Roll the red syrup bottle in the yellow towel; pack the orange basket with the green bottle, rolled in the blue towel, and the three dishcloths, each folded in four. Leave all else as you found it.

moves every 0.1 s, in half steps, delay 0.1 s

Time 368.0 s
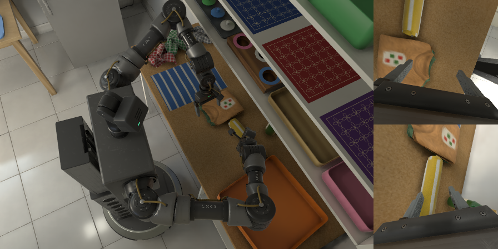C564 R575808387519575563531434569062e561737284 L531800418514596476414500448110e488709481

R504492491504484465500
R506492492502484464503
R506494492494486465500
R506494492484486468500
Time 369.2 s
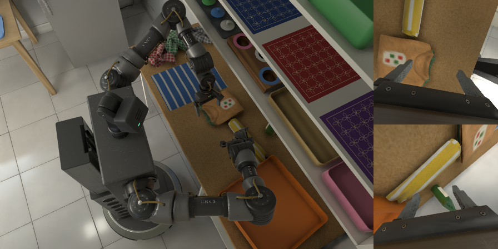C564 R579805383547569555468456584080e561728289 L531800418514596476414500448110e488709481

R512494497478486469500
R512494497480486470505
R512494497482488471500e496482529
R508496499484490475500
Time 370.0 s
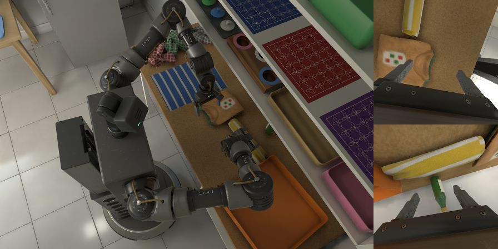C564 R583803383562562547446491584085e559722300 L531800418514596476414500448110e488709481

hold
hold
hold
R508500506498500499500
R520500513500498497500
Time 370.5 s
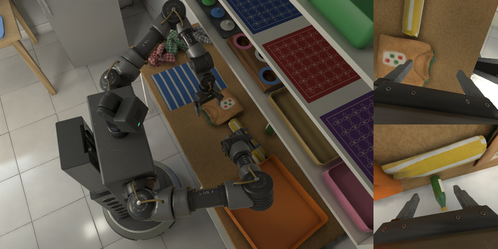C564 R584803383563562547446491584085e559722300 L531800418514596476414500448110e488709481

R533500522498498496500
R542500527498498493500
R549498535498498493500
R554498535496498492500e497506530
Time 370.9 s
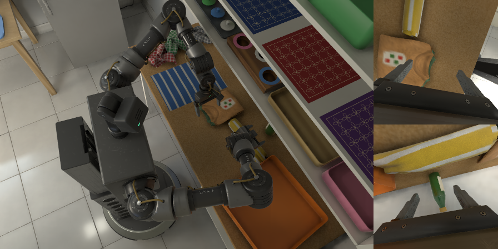C564 R592803388564561547444494583085e559724303 L531800418514596476414500448110e488709481

R555498537497498490500e496506535
R554500535497498490497
R552502534498500493500
R550508533498500496496
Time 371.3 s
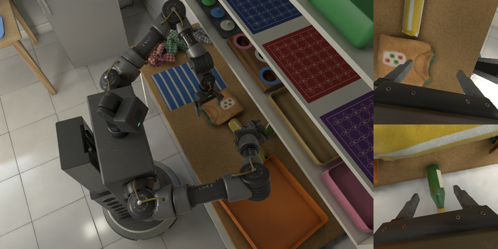C564 R602803394567558546443499582083e559726308 L531800418514596476414500448110e488709481

R548520533
R546532532
R541540528
R535538524
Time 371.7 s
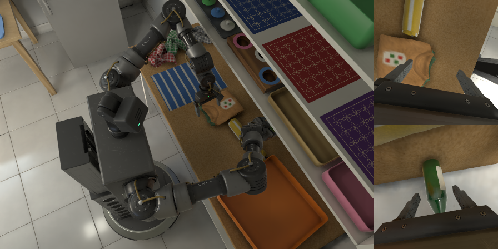C564 R612809402567558546443500582081e558734316 L531800418514596476414500448110e488709481

R525532516
R516524512501500498497
R508514506501500498497
hold
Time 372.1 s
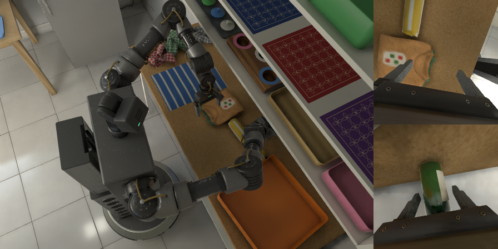C564 R616814405568557546443500582078e557739320 L531800418514596476414500448110e488709481

hold
R500500500
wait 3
R498500499500500500460
R498500499500500500460
R500498500500500500460
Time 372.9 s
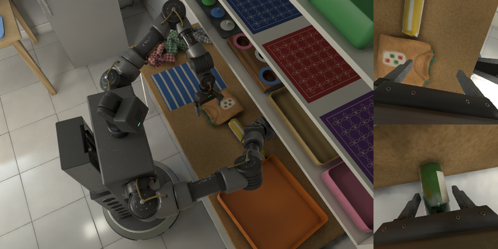C564 R617814405568557546443500582078e557739320 L531800418514596476414500448110e488709481

R500498500500500500460
R500498500500500500460
R500500500500500500490
R500500500500500500490
R500500500500500500490
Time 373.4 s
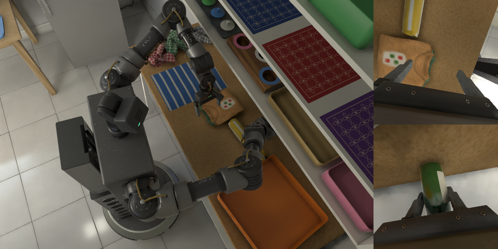C564 R617814405568557546444500583055e557739320 L531800418514596476414500448110e488709481

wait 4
R499484502 L499498502
R497468500 L499498502500502500500
R494446498e500458493 L498496503
R482436491502502501500e501448488 L495494504500504500500
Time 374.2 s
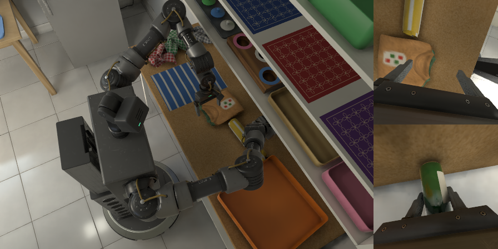C564 R617811405567558546444500583055e557738320 L531800418514596476414500449110e488709481

R460428483504506505500e501440478 L493494502503504500500
R441434475504510511500e500442470 L493494502503504500500
R433454472506512515500e500456473 L493494502502504501500
R436476472507516518500e499472482 L494494505502504501500
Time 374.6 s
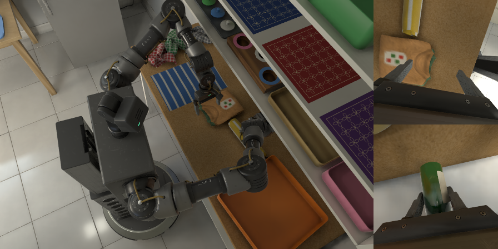C564 R608798401567560544448496585055e557727315 L530799419514596477413501451110e487708481

R438494476508518519500e500488493 L494496505502506501500
R441500478508520519500e499492494 L495494506
R443502479509520522500e498490499 L495494506500504500500
R443500479509520522500 L494494505502504501500
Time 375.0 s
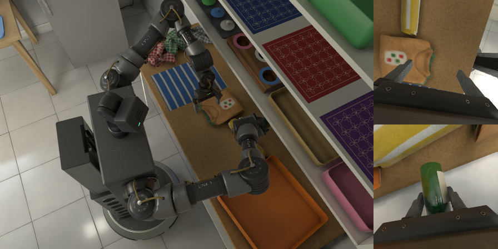C564 R595798396563567539462483591055e557722312 L529798420512597477411500454110e486707482

R442502481509520522500 L492494504503506500500
R445502483509520522500 L493494502
R446504485510522523500 L495494504500504500500
R450502487510522523500 L495494504502506501500
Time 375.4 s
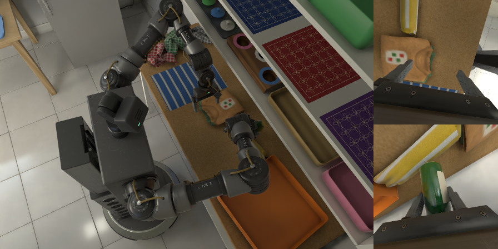C564 R585798392558573536476473593055e557722313 L528797421512597478410501457110e485706482

R451502488509520522500 L495494506
R454502488509520522500 L494494505502504501500
R457502490509520522500 L494494505500504500500
R462500491509520522500 L495494504500506500500
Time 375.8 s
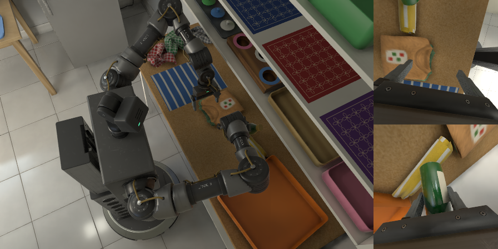C564 R576799390551579533494465593055e557721313 L527796422510597478408500460110e484706482

R463498492509520522500 L495494504502506501500
R466500492509520522500 L495494504
R468500493510520523500 L495494504503504500500
R470498493510520520500 L494494505
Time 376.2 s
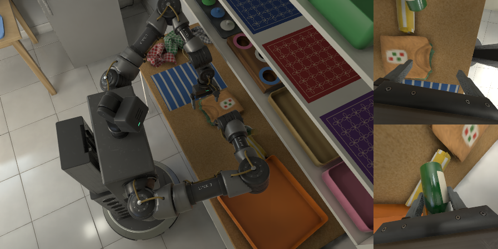C564 R568800388542585532515459590055e557722312 L526795423509597479407501463110e483705483

R479498494506512512500 L495496504500504500500
R491498498502504504500
R498498499
hold
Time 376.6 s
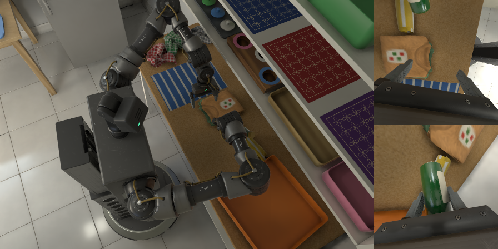C564 R566800388539587532523458588055e558723311 L526794423509597479406501465110e483704483

R498496499500500500500
R498496499
hold
hold
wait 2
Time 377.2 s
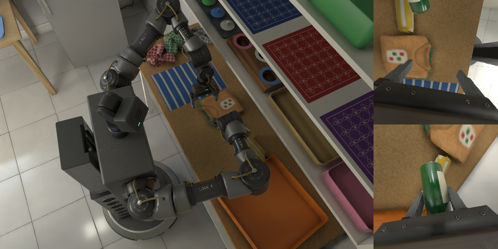C564 R566800388538587532523458588055e558723311 L526794423509597479406500465110e483704483

R487498498504508508500e500496497 L496496499502500501500
R475498494508516516500e500498493 L493494502503502500500
R468498493510520520500e503504490 L493494502503504500500
R469498492510520520500e503506490 L495494504502504501500
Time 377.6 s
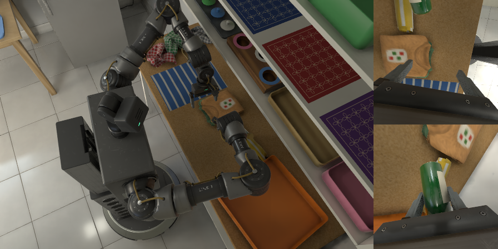C564 R562800387534589532534457583055e558723310 L525794424508598480406501466110e482704483

R469498494510520523500e504506485 L495494504502506501500
R472498494510520523500 L495494506
R472496497509520522500 L494494505500504500500
R471496496509520522500 L494494505500504500500
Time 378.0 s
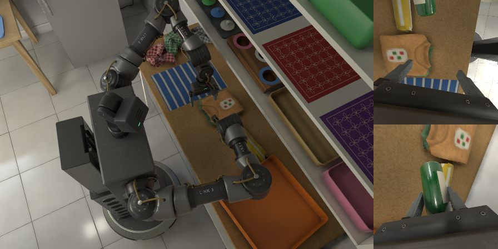C564 R557800386525591534550458575055e559724307 L524793425507598480405501469110e482703483

R471496496509520522500 L494494505502506501500
R474498495510520523500 L494494505
R475498496509518522500 L495494504503504500500
R477498498509520522500 L495494504503504500500
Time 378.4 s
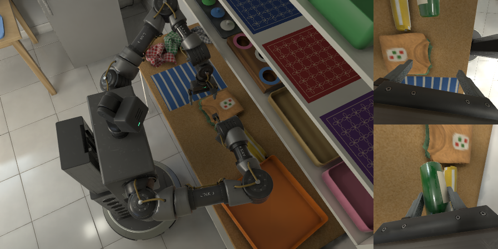C564 R552800385516592537566462565055e560726304 L523792426506598481404500472110e481702483

R478496499510520520500 L495494504502506501500
R477496498510520523500 L494494505
R478496499510520523500 L495494504500504500500
R481496498509520522500 L495494504501506498500
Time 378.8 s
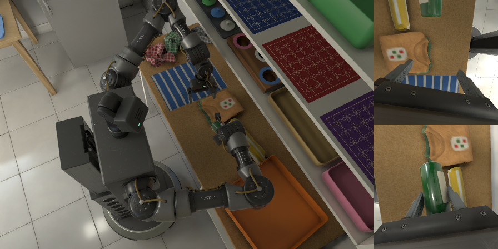C564 R547800385508591541580470552055e561730300 L522791427505598481403500475110e480701483

R482496501509520522500 L495494504502506501500
R482494501510518520500 L494494505502504501500
R484496501510518520500 L495494506502504501500
R486496502510520523500 L494494505502504501500
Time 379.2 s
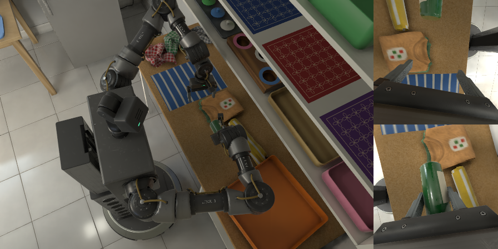C564 R543800385500588547591480537055e561735295 L521789428504598482402500479110e478700484

R488496503510520523500 L494494505502504501500
R490496503509520522500 L495494504501504498500
R492494504510518520500 L496494505501504498500
R493494502508516519500 L495496504500504500500
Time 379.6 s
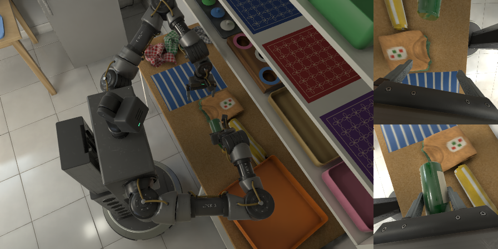C564 R542800386494585552597492525055e562739291 L520788428504598483402500481110e478700484

R494496501506512515500 L496496502502504501500
R497496500506508509500 L497498500
R500496500502504504500e501500496
R500496500502502501500e503496500
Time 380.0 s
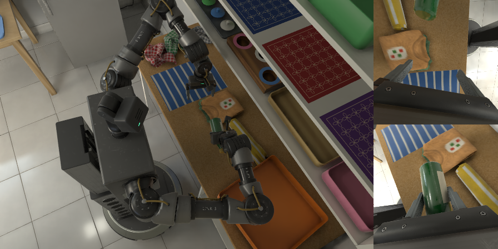C564 R541800386491582557599500517055e562743288 L520788429503599484401500483110e477699484

Re501492498
hold
R498496499500500500500 L500498500
hold
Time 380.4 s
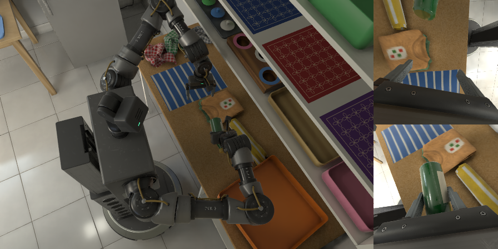C564 R541800387491582557599500516055e562742288 L520788429503599484401500483110e477699484

R498498499
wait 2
B494500498
B483500496
B470500493
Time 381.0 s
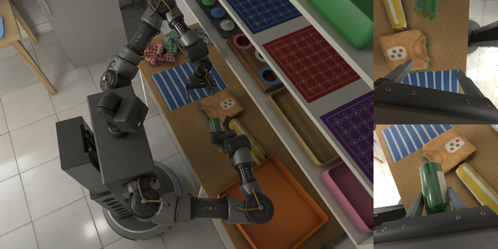C564 R540800386491582557599500516055e559742286 L519788429503599483401500483110e475699483

B459500490
B450501486
B442501484
B435501484
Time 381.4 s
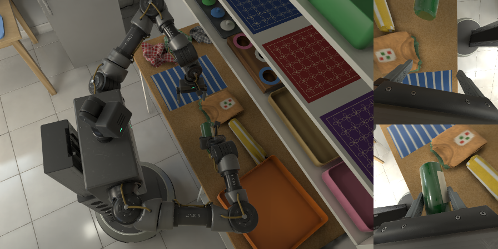C564 R524800377493582557599500513055e537742276 L504788420502599483401500487110e461699475

B432501485
B432501483
B434501483
B436501484
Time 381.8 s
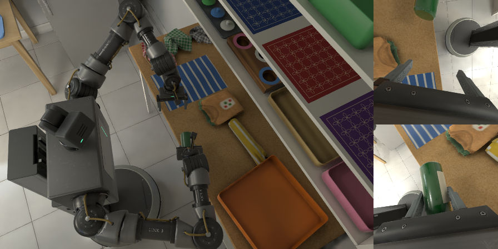C564 R498799365496582557600500508055e506742263 L480788409502599483400500491110e440699466

L500500500 B444501486
B451501488
B463500491
B474500495
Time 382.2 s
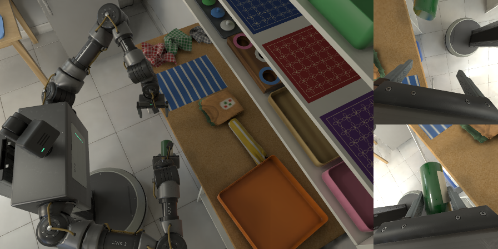C564 R478799356498582557600500504055e488742256 L462788401501599483400500495110e428699460

B486500497
B496500500
B500500507
B501500516
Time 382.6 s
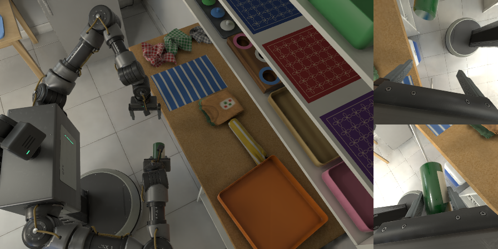C564 R472799354498582557600500503055e480742253 L456788399501599483400500496110e422699459

B500500524
B500500532
R498496503 L496498502 B500500539
B501500546
